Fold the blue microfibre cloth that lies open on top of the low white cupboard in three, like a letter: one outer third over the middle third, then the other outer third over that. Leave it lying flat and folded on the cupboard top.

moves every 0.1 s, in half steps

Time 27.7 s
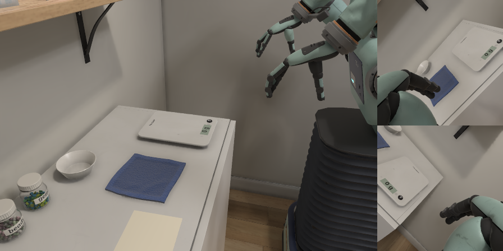C529 R563558461500600500404500527081t513490603i518589604m503590605e592507530 L553556386500600500596500473081t513510603i518411604m503410605e612551329

R503498501 L503496501
Lm500501500
Li498500500m500516499
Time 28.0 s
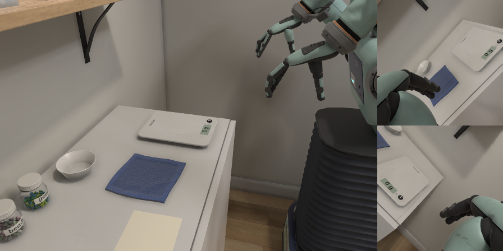C529 R563558461500600500404500527081t513490603i518589604m503590605e592507529 L553556386500600500596500473081t513510603i518411604m503411605e612551329

Li496500500m500537488
Li496500500m501547468
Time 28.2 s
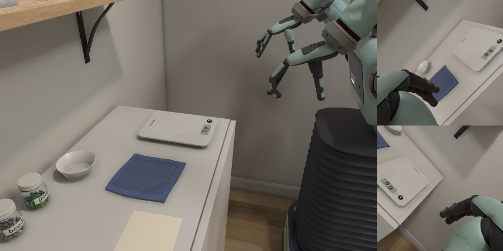C529 R563558461500600500404500527081t513490603i518589604m503590605e592507529 L553556386500600500596500473073t513510603i515411604m503438599e612551329

Li497500500m502536463
Lm501516473
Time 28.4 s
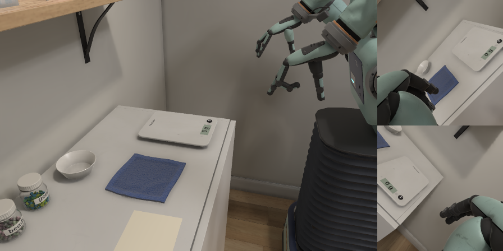C529 R563558461500600500404500527081t513490603i518589604m503590605e592507529 L553556386500600500596500473061t513510603i513411604m505462573e612551329

Lm501504488
Lm500502494
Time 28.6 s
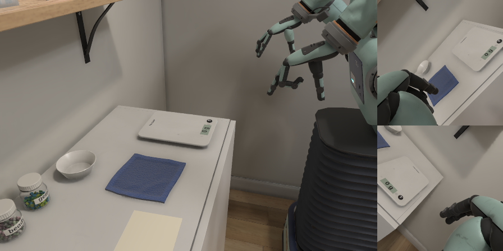C529 R563558461500600500404500527081t513490603i518589604m503590605e592507529 L553556386500600500596500473061t513510603i513411604m505463566e612551329

Lm500500496
L494508501500500509500t500494501i500505501m500500497
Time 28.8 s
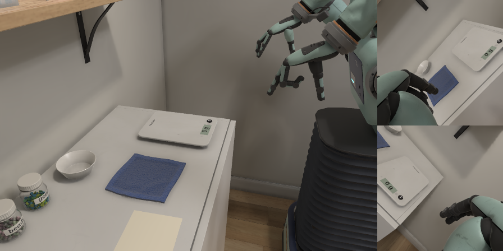C529 R563558461500600500404500527081t513490603i518589604m503590605e592507529 L553556386499600500596501473060t513510603i513411604m505463563e612551329

L479526502499500525500t500489501i500511501
L458546501499502534500t500488501i500512501
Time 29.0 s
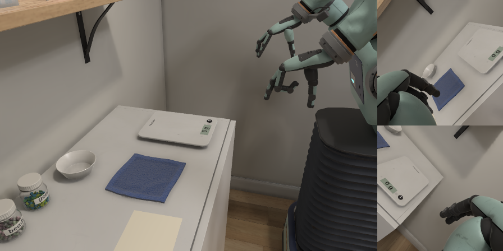C529 R563558461500600500404500527081t513490603i518589604m503590605e592507529 L549560386488599500596511473049t513503604i513419605m505463563e613555328

R503496501 L442562500499502534500t500487500i500513500
L431570500500502531500t500488500i500513500
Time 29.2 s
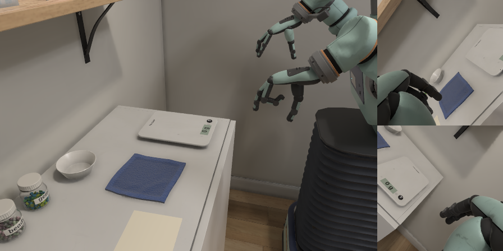C529 R564557461500600500404500527081t513490603i518589604m503590605e592507529 L541568386477597500594522472038t513496605i513427605m505463563e615562328

L427572500500502527500t500488500i500513500
L424570500500502522500t500487500i500512500
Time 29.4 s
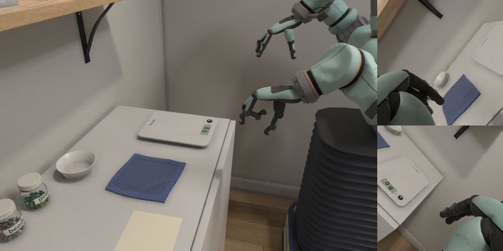C529 R563558461500600500404500527081t513490603i518589604m503590605e592507530 L534574386470595500592529472029t513490605i513433605m505463563e614569328

L421568499499502516500t500490500i500505500e474546511
L417566499500504509500i500504500
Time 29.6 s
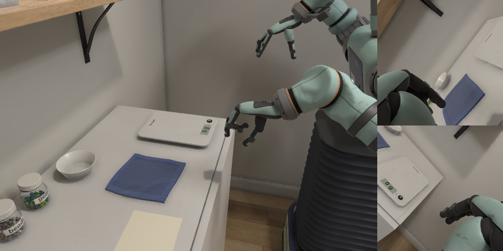C529 R563557461500600500404500527081t513490603i518589604m503590605e592507530 L523584385464593500589535471018t513482605i513439605m505463563e612573329

L415564499501502502500t500496499i500509499m500500499
L412562499502502495500t500499500i500502500m500500499
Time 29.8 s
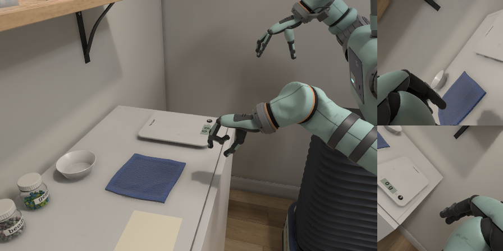C529 R563558461500600500404500527081t513490603i518589604m503590605e592507529 L513591385464593501589534470014t513480604i513443605m505463562e606575331

L410558498501502488500t500494499i500506499
L411552497500502482500t500501500i500497500m500500501e420470524
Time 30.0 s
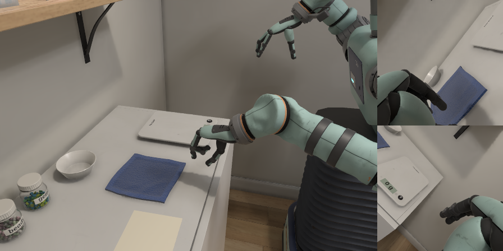C529 R563557461500600500404500527081t513490603i518589604m503590605e592507529 L503598385470595502591529469012t513478604i513444605m505463562e599572332

L417544494499500476500t500501500e416486533
L430532494500500473500e419502540
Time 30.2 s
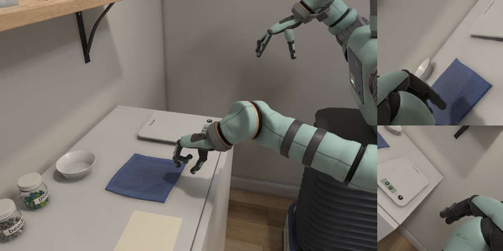C529 R563558461500600500404500527081t513490603i518589604m503590605e592507529 L495603385480598502593520469014t513479604i513442605m505463563e590570336

L447520497501500470500e427512542
L471506501501500475500e447510533
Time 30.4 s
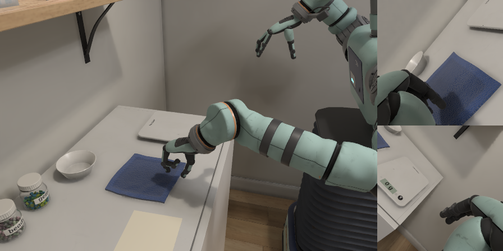C529 R563557461500600500404500527081t513490603i518589604m503590605e592507529 L490605385491600502594509469015t513480604i513441605m505463563e582570340

L492500502e475506517
hold
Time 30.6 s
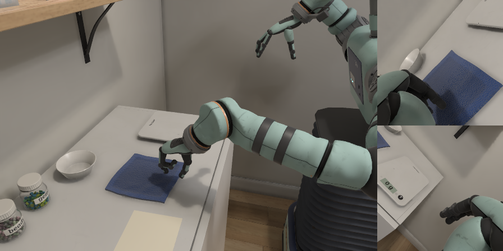C529 R563557461500600500404500527081t513490603i518589604m503590605e592507529 L489606385494600502595507468015t513480604i513441605m505463563e579571342

hold
hold
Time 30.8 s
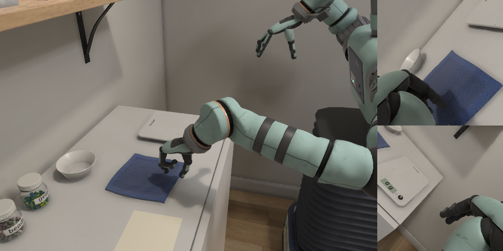C529 R564557461500600500404500527081t513490603i518589604m503590605e592507529 L490606385493600502595507469015t513480604i513441605m505463563e580571342

hold
hold
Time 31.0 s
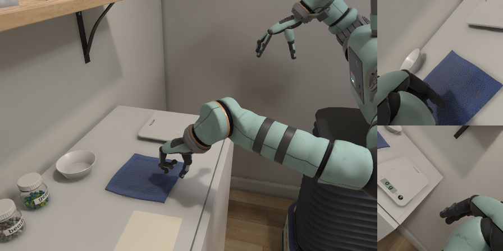C529 R564558461500600500404500527081t513490603i518589604m503590605e592507529 L489606385493600502595507469015t513480604i513441605m505463563e580571342

L503492501
hold
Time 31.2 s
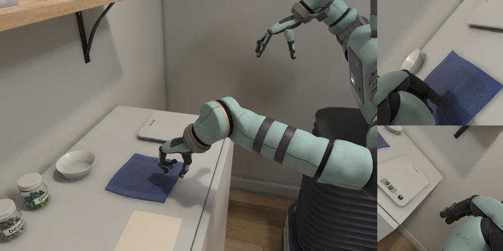C529 R563558461500600500404500527081t513490603i518589604m503590605e592507529 L489605385493600502595507469015t513480604i513441605m505463563e580570342

hold
hold
hold
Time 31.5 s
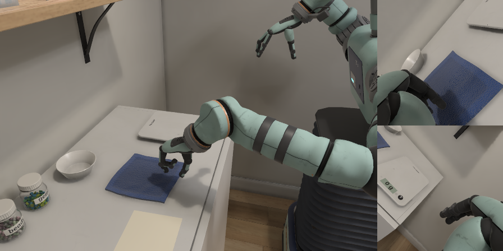C529 R563557461500600500404500527081t513490603i518589604m503590605e592507529 L489605385493600502595507469015t513480604i513441605m505463563e580570342

L503506501
L499522498
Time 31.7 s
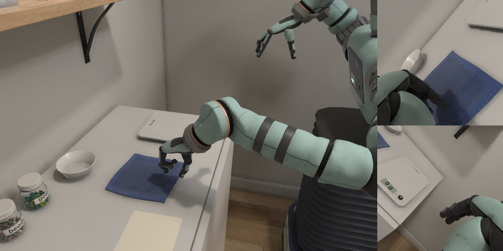C529 R563558461500600500404500527081t513490603i518589604m503590605e592507529 L489605385493600502595507469015t513480604i513441605m505463563e580571342

L499530498
L502530499
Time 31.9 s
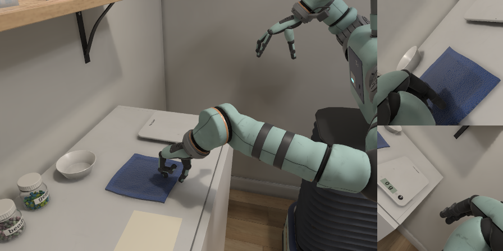C529 R563558461500600500404500527081t513490603i518589604m503590605e592507529 L489610384493600502595507469015t513480604i513441605m505463563e580573342

L503522501
L503520501i499500500
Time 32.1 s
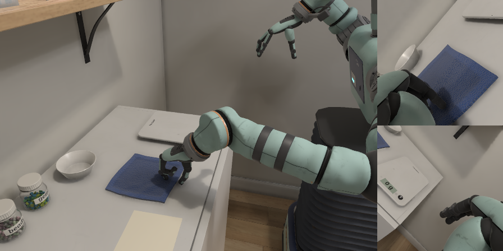C529 R564557461500600500404500527081t513490603i518589604m503590605e592507529 L489611384493600502595507469014t512479604i513441605m505463563e580574342

L500514500
L497510499t501503501i499499500
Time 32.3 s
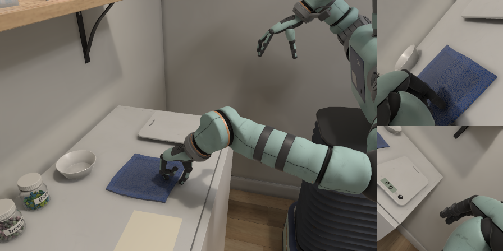C529 R564557461500600500404500527081t513490603i518589604m503590605e592507529 L490611384493600502595507469014t512478603i513441605m505463563e580574343

Lt501499501i500504500
hold
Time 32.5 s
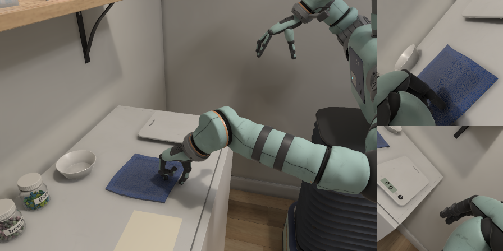C529 R564558461500600500404500527081t513490603i518589604m503590605e592507529 L489611384494600502595507469015t513479604i513441605m505463563e579574343

L503508501
L503506501t500499500i500501500
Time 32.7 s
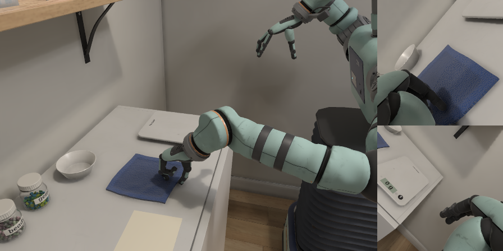C529 R564557461500600500404500527081t513490603i518589604m503590605e592507529 L489610384494600502595507469013t513479604i513443605m505463563e579574342

Lt500497499i500504499m500500499
Lt501492498i501508498m500500497
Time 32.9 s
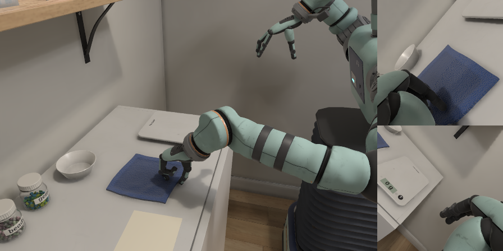C529 R564558461500600500404500527081t513490603i518589604m503590605e592507529 L489610384494600502595507469013t513479604i513443605m505463563e579573342

Lt501487497i502513497
L500504500m500500497
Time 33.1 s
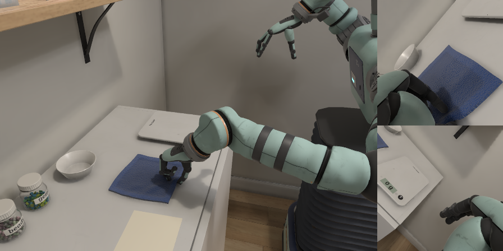C529 R564557461500600500404500527081t513490603i518589604m503590605e592507529 L489611384494600502595507469008t513476603i513448604m505463561e580574342

Lt501491498i501507498m500500497
Lt500494499i500505499
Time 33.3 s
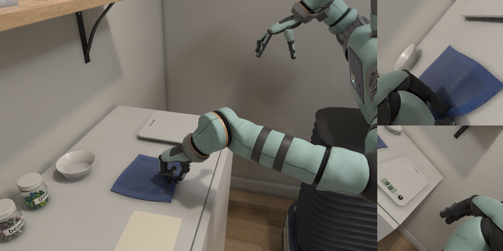C529 R563558461500600500404500527081t513490603i518589604m503590605e592507529 L489611384493600502595507469000t514469602i514454603m505463559e580574342

L504502500m500500497
Li501505499
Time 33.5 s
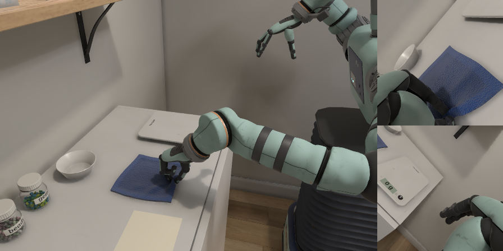C529 R564557461500600500404500527081t513490603i518589604m503590605e592507529 L489611384493600502595507469000t513469602i514454603m505463557e580574342

L503504501t501493498i501507498m500500497
hold
R501498502 L503506501m500500498
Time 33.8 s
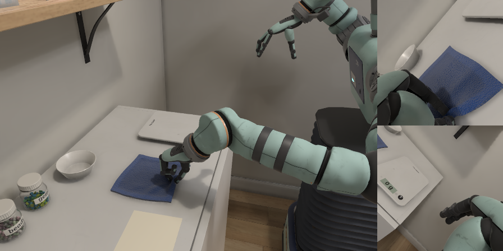C529 R564557461500600500404500527081t513490603i518589604m503590605e592507529 L489611384493600503595508469000t513468603i514454603m505463554e580574342

Lt500492498i501507498m500499498
hold
L502506499i502508497
Lt501491497
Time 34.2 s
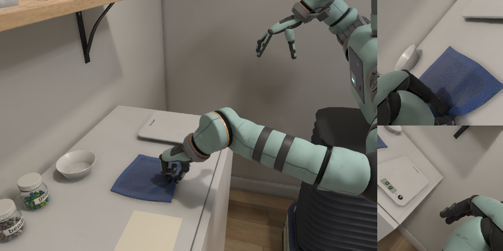C529 R564557461500600500404500527081t513490603i518589604m503590605e592507529 L489611384493600503595508469000t513468603i514454604m505462553e580574342

L500502500498500496500
L499492503496500491500i501509497
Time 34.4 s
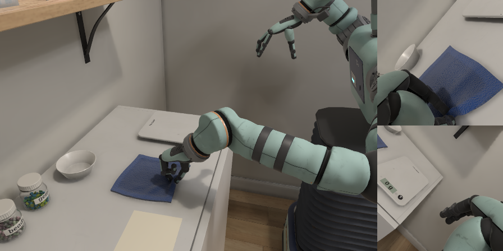C529 R564557461500600500404500527081t513490603i518589604m503590605e592507529 L489611384493600502595507469000t514468603i515454604m505462553e579574343

L494482505494500487500
L487470506494500483500
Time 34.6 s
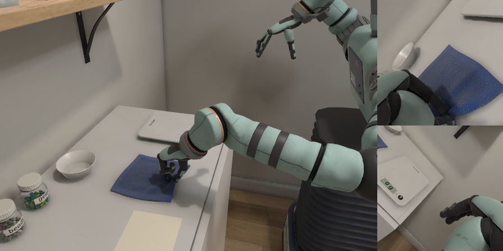C529 R563558461500600500404500527081t513490603i518589604m503590605e592507529 L489610384497600501595503469000t514468603i515454604m505462553e577573344

L484464508494500478500
L480464510491500478500
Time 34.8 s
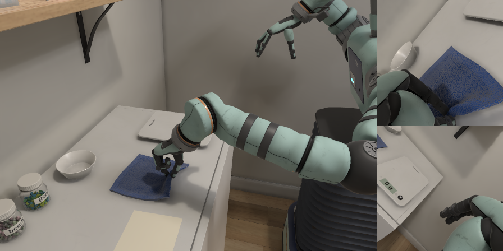C529 R563557461500600500404500527081t513490603i518589604m503590605e592507530 L486606385507600498595493469000t514469603i514454604m505462553e572571348

L476472510491498478500t500490497
L470484511491498478500
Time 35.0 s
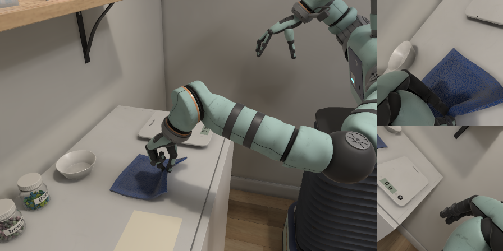C529 R564557461500600500404500527081t513490603i518589604m503590605e592507529 L484603386516599495594484469000t514469603i514455604m505462553e566570353

L470494511491500478500i501509497
L472504511491500478500
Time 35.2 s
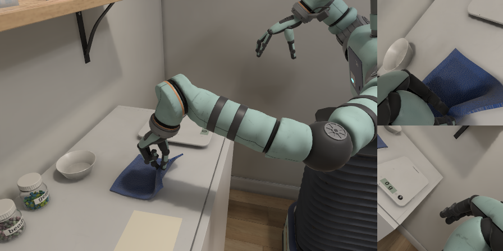C529 R563557461500600500404500527081t513490603i518589604m503590605e592507529 L481603386522597493592477470000t514469604i514454604m505462553e559569360

L478512511494500483500t500489496
L487518509496500491500t501488496i502510496
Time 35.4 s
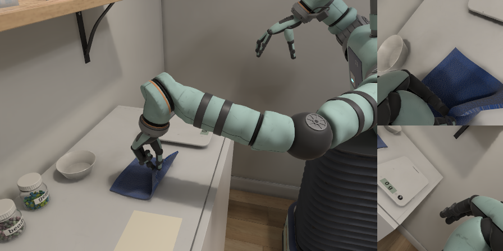C529 R563557461500600500404500527081t513490603i518589604m503590605e592507529 L478605388532594490590467470000t513469604i514455604m505462553e555568367

L494518505
L501516502
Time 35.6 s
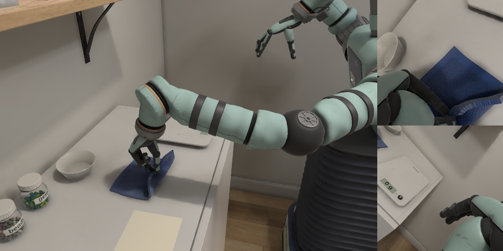C529 R563557461500600500404500527081t513490603i518589604m503590605e592507529 L476607388533594489589465471000t514469604i514455604m505462553e553569370

L503510501t500490497i501508497m500500501
L499502503t500495498i500503499m500500503
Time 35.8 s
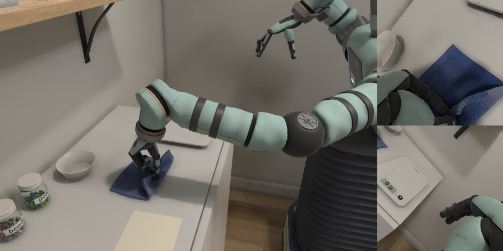C529 R563557461500600500404500527081t513490603i518589604m503590605e592507529 L476609388533594489589465471000t514469604i514455604m505462553e553569370

L496496504502500504500t499505500i498492501m500500506
L490494507502500508500t499511500i498487501m500501505
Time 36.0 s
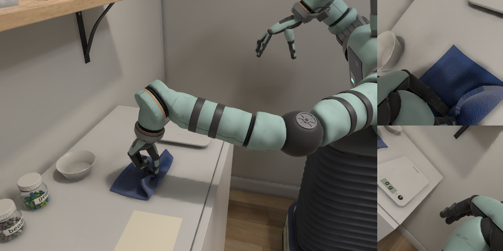C529 R563557461500600500404500527081t513490603i518589604m503590605e592507529 L475609389532594489589466471000t513470604i514453604m505463556e553570370

L480488510503500516500t499513501i498485501
L470482512507500523500t500508500i500492500m500500502
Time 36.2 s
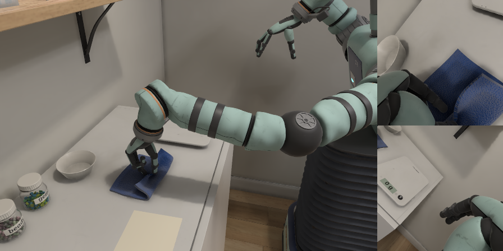C529 R563557461500600500404500527081t513490603i518589604m503590605e592507529 L473608390527596491591471470011t513477604i513444605m505463559e553570371

L462484514507500523500t500503500m500500502
L458488514506500522500
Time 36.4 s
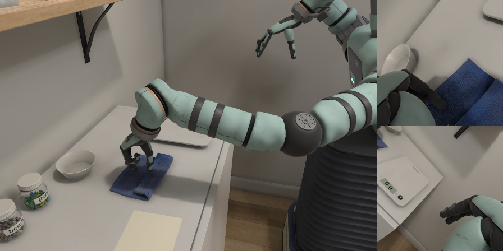C529 R563557461500600500404500527081t513490603i518589604m503590605e592507529 L468607391519598493593480470016t513480604i513441605m505463560e553570372

L454494516506500517500m500500502
L451504513504500513500
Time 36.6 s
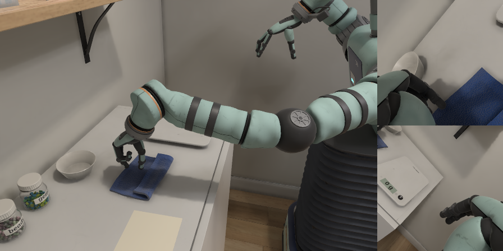C529 R563557461500600500404500527081t513490603i518589604m503590605e592507529 L464606392513599495594486469016t513480604i513441605m505463560e551570376

L464506509
L487500504m500500501
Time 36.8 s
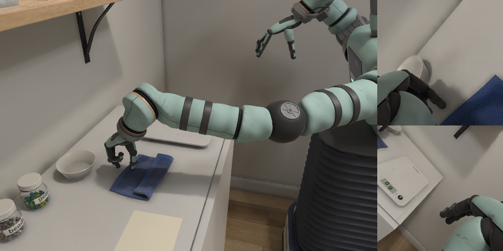C529 R563558461500600500404500527081t513490603i518589604m503590605e592507529 L458608393510599497595490469016t513481604i513441605m505463561e548568382

hold
hold
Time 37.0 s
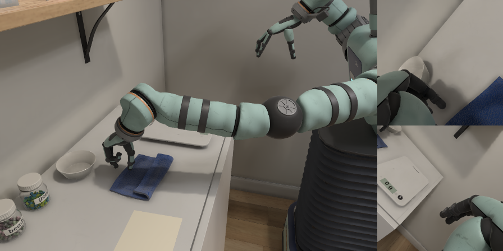C529 R563558461500600500404500527081t513490603i518589604m503590605e592507529 L457608393509600497595490469016t513481604i513441605m505463562e548567383

hold
hold
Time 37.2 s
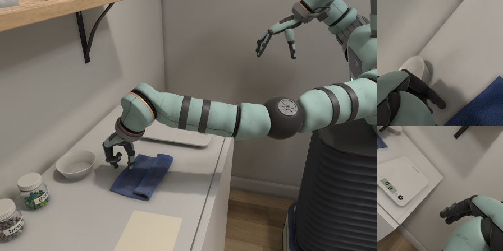C529 R564557461500600500404500527081t513490603i518589604m503590605e592507529 L457608393509600497595490469016t513481604i513441605m505463562e548567383

L506496504
L509496505
